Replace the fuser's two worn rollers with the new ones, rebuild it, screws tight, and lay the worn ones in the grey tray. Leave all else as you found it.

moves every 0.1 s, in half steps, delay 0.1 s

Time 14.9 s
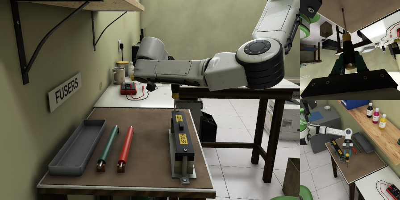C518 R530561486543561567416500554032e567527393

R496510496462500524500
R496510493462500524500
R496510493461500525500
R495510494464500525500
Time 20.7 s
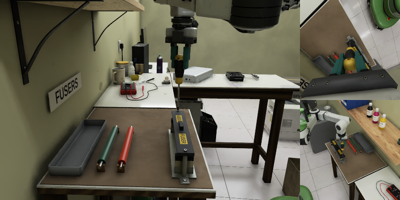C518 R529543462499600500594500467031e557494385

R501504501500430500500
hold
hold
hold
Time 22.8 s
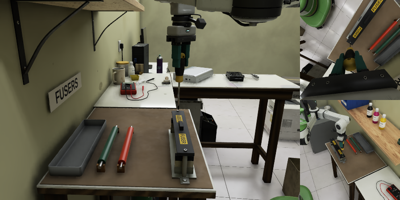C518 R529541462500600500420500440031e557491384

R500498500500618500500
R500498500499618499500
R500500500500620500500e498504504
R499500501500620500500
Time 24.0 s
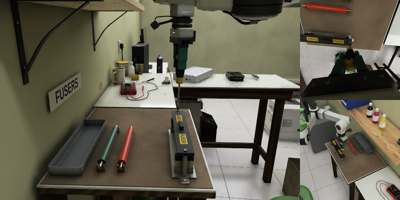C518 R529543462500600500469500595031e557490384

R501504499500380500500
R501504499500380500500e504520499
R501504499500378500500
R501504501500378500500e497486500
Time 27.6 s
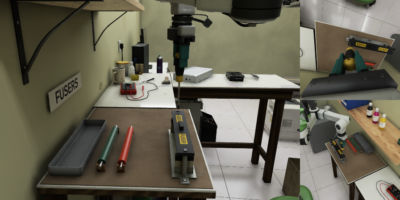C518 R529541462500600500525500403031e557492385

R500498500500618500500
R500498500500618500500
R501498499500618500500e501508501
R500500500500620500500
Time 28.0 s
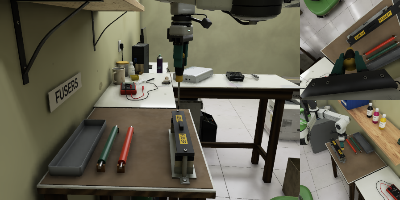C518 R529541462500600500443500418031e557491384

R499500499500620500500
R499498499499618501500
R500498500499618501500e500502500
R500500500500620500500
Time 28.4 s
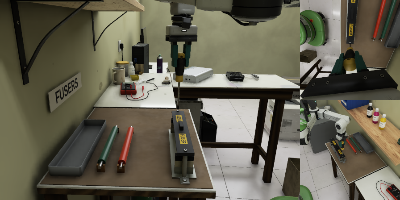C518 R529541461499600500401499489031e557491384

R500500500500620500500
R500498500500618500500e500498500
R500498500500618500500
R499500501500618500500
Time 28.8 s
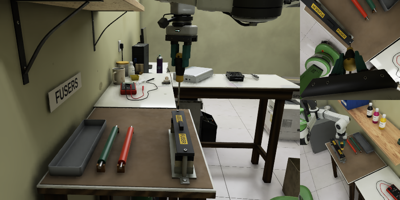C518 R529541462500600500427500568031e557491384

R499500501500612500500
R501506501500572500500
R501512501500520500500
R500510500500458500500
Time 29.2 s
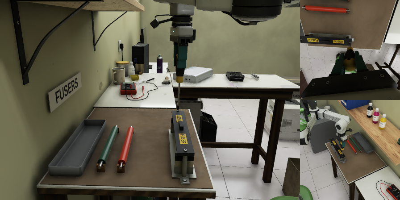C518 R529542462500600500481500598031e557491384

R500504500500410500500e499496501
R501504499500384500500
R501504499500380500500e501508501
R501504499500380500500
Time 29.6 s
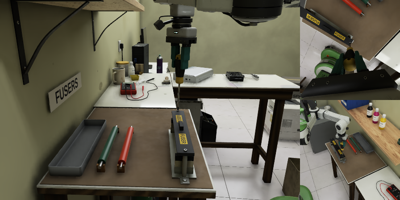C518 R529543462499600500427500568031e557491384

R501504499500378500500e503516500
R501504499500378500500
R500504500500380500500e500504500
R500504500499380499500e496480498
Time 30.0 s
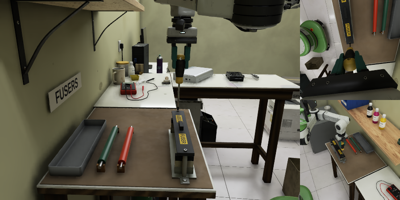C518 R529542462499600500401499490031e558494385

R501504501500378500500
R503504500500378500500e500502500
R503504500500380500500
R500504500501380499500
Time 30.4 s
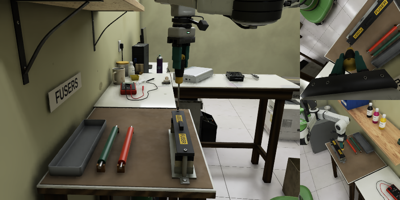C518 R529542462499600500443499418031e557493384

R500504500500378497500e499506501
R500504500500378497500e497500503
R501504501500380500500
R501504501500380500500e497490500
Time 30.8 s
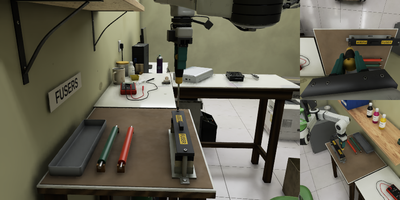C518 R529542462499600500524500403031e557494385

R501504501501378499500e499476496
R500504500501378499500
R501504501501380499500
R500504500501380499500e501518504
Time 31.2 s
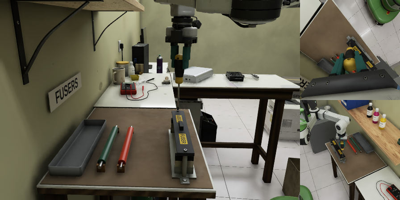C518 R529542462499600499589500455031e557492385

R500504500501386499500
R501504501501426499500
R501504501500470500500
hold
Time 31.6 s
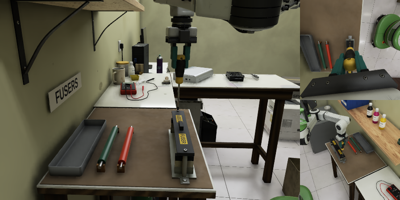C518 R529542462499600499599501517031e557495385

hold
R500496500
R500490500501506499500
R503488500501546499500e502488496
R503494500500590500500e499480499
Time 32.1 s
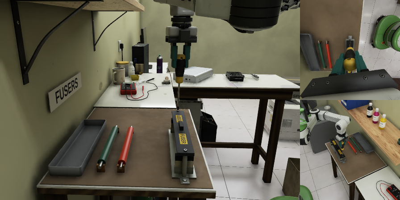C518 R529542462500600500599500516031e557495385

R500498500500614500500
R500500500500618500500
R501500499500618500500e502482496
R501498499500620500500e500492500
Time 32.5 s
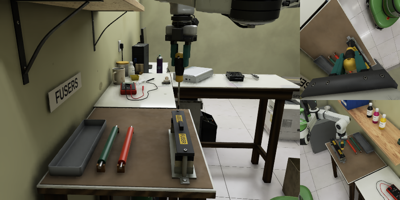C518 R529541462500600500584500446031e557492385

R501498499500620500500
R500500500500618500500
R501500499499618501500
R500498500499618501500e500506500
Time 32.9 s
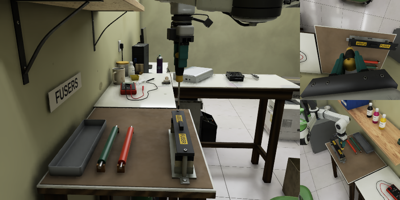C518 R529541462500600500514500401031e557491384

R500498500499618499500
R500500500499620499500
R500500500500620500500
R500498500500618500500
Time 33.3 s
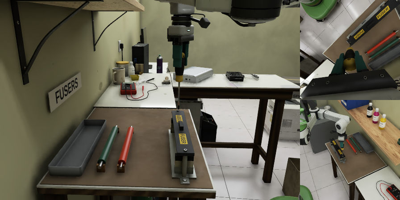C518 R529541462500600500435500424031e557491385

R499498499500618500500
R499500499500620500500
R500500500500620500500e500510503
R500498500500618500500
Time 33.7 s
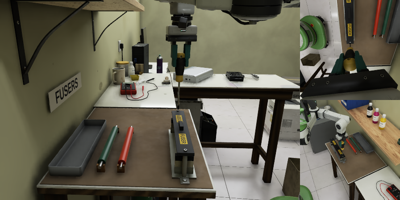C518 R529541461500600500400500500031e557490384

R500498500500618500500
R500498500500618500500
R500500503500620500500e499504501
R500500503500612500500
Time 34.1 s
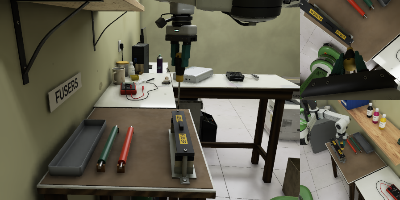C518 R529541462500600500434500575031e557491385

R500508500500572500500
R500514500500520500500
R500510500500456500500
R501504499500408500500
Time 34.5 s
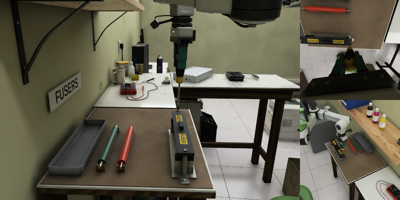C518 R529542462500600500480500598031e557492385

R501504499501386501500
R501504499500380500500e502488496
R500504500500378500500e497474497
R500504500500378500500
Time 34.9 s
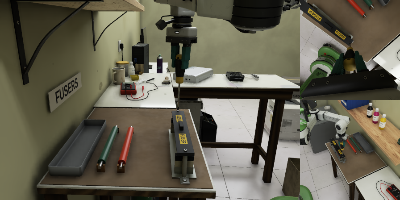C518 R529542462500600500420500560031e557494385

R501504499500380500500
R501504499500380500500e501518504
R501504499500378500500e501508501
R501504501499378499500e494480500
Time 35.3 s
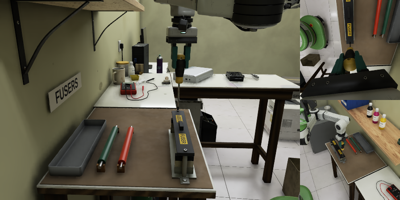C518 R529542462499600501402499479031e558494384

R501504501499378499500e494482500
R501504501499380499500
R503504500500380500500e500514503
R501504499501378499500
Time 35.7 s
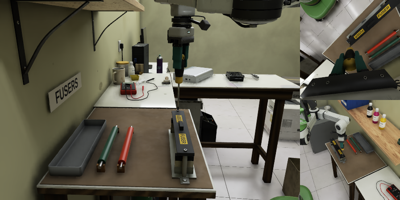C518 R529542462499600500452499413031e557493385

R501504499501378499500e503512500
R501504501500378497500e496500504
R501504501500380497500
R501504501501380499500e497490503
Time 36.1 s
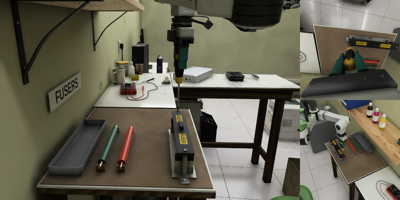C518 R529542462499600500535500406031e557494385

R501504501501378499500e499478496
R501504501501378499500
R500504500501380499500e501508501
R500504500501388499500
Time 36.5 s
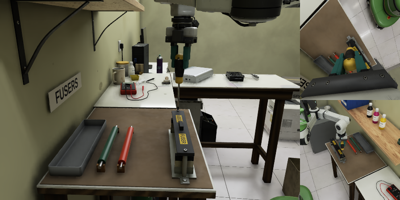C518 R529542462499600499594501465031e557492385

R500504500501426499500
R501504501
R501504501500492500500
hold
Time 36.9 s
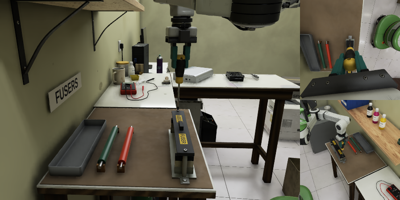C518 R529542462500600500599501517031e557494385

hold
hold
R501496501
R501490501501508499500
R501488501501548499500
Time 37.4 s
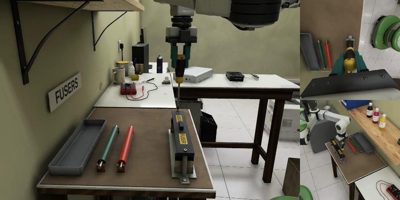C518 R529542462499600499598501517031e557494385

R501494499500590500500e500484497
R501498499500612500500
R501500499500618500500
R500498500500618500500
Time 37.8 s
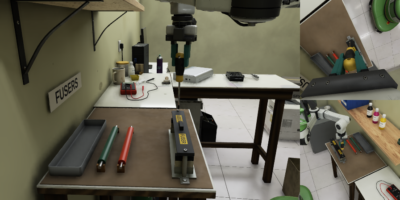C518 R529541462500600500589500455031e557491385

R500500500500618500500
R501500499499618499500
R501500499499618499500e500506500
R500498500500620500500
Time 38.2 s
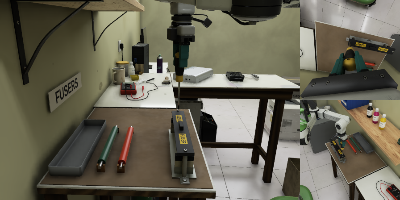C518 R529541462500600500525500403031e557491384

R500498500500620500500
R500498500499618501500
R500500500500618500500e501506499
R500500500500620500500
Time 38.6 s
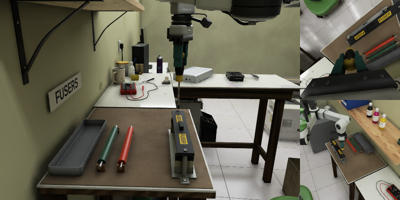C518 R529541462500600500443499418031e557491385

R499500499500620500500
R500498500500618500500
R500498500500618500500e501504499
R500498500500620500500
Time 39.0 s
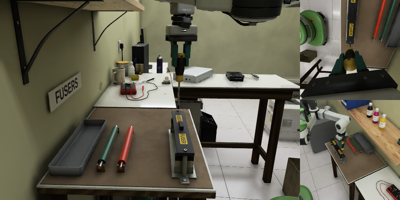C518 R529541462500600500401500489031e557491385

R500500500500620500500
R500500500499618501500
R500498500500618500500
R499498501500618500500
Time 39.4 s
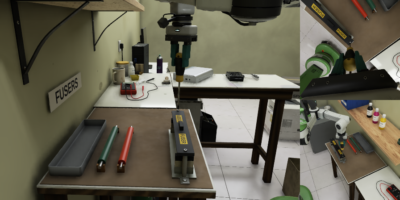C518 R529541462499600500427500568031e557491385

R499500501500612500500
R501508501500572500500
R500512500500520500500
R500510500500458500500
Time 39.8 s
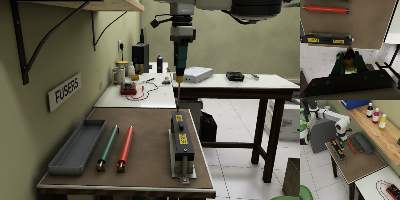C518 R529542462500600500481500598031e557490385

R500504500500410500500
R501504499500384500500
R501504499500380500500
R501504499500380500500e502488496
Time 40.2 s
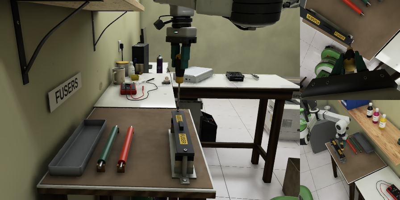C518 R529542462500600500427500568031e557494385

R501504499500378500500e500472494
R501504499500378500500
R500504500499378499500
R500504500499380499500
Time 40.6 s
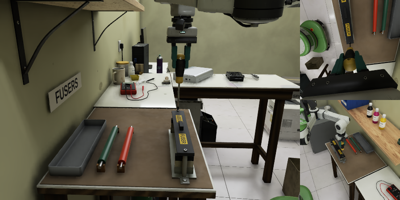C518 R529542462499600501401499490031e558492384

R503504500500380500500e501514501
R503504500500378500500e499484499
R501504499499378499500e496476498
R500504500500378497500
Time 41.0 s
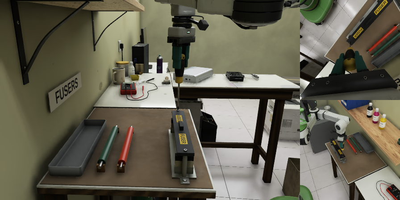C518 R529542462499600500443500418031e558493384

R503504500500380497500e498512504
R503504500500380497500
R503504500501378499500
R501504501501378499500e500502500
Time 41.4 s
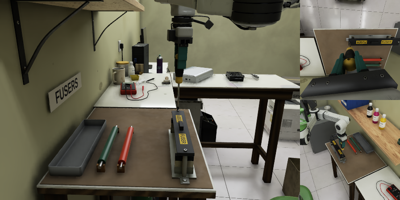C518 R529542462499600500524500403031e557493385

R501504501500380497500
R501504501501380499500e498506504
R501504501501378499500
R500504500501378499500
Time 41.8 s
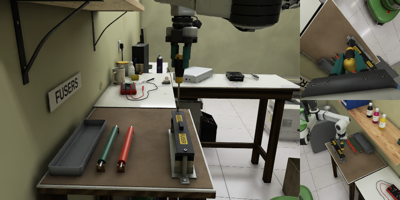C518 R529542462499600499589501455031e557494385

R500504500501386499500e501520504
R500504500501426499500
hold
hold
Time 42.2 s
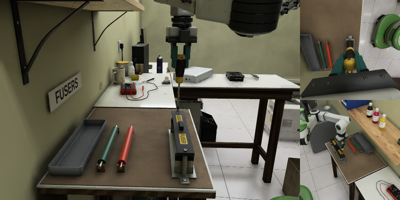C518 R529542462499600499599501517031e557497386

hold
R501496501e499490499
R501490501501506499500e499468493
R501488501500546500500e498456491
R500494500500590500500e497466497
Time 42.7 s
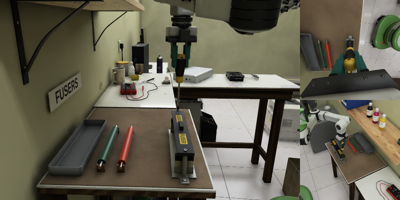C518 R529541462500600500599500516031e557495385

R500498500500614500500e500496500
R501498499500618500500
R503498500500618500500
R501500499499618499500
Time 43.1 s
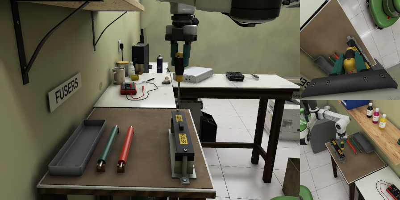C518 R529541462499600500584501446031e557492385

R500500500499618499500
R500500500500618500500
R501498499500620500500
R501498499500620500500
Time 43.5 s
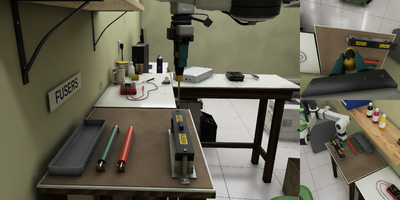C518 R529541462500600500514500401031e557491385

R500498500500618500500e500510503
R500500500500618500500
R500500500499618501500
R499500499499620501500
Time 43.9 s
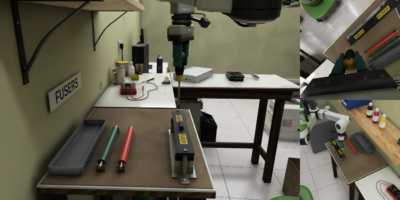C518 R529541462500600500435500424031e557492385

R499498499500620500500
R500498500500618500500
R500498500500618500500
R500500500500620500500e500510503
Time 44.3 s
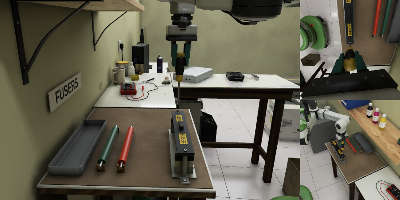C518 R529541462500600500400500500031e557491384

R500500500500620500500
R500500500500618500500
R499498501499618501500
R499500501500612500500e499502501
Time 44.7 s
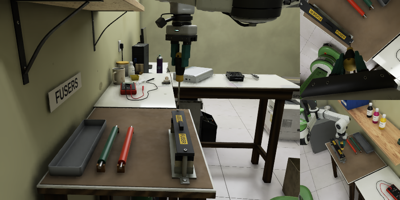C518 R529541462500600500435500576031e557491384

R501506501500572500500
R501512499500520500500e503496497
R500510500500458500500
R500504500500410500500
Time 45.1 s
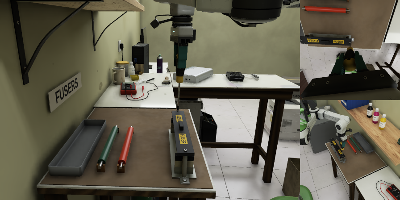C518 R529542462500600500480500598031e557491384

R500504500500388500500
R501504499500384500500e501516504
R501504499500382500500
R501504499500380500500e500492500
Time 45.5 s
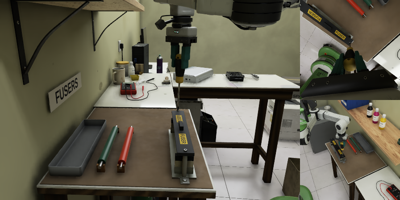C518 R529542462500600500421500562031e557494385

R501504499500380500500e499478499
R501504499499382499500
R501504501499382499500e496506504
R501504501499382499500
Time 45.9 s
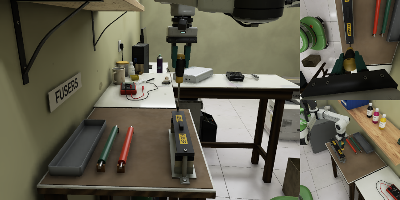C518 R529542462499600501402499483031e558492384

R503504500499382499500
R501504499500382500500e501504499
R501504499501380499500e501494499
R500504500500380497500
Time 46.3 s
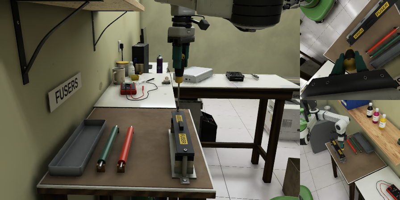C518 R529542462499600500447499415031e557494385

R501504501500382497500e494494505
R501504501499382499500e494480500
R503504500500382500500
R501504501501382499500e500510503
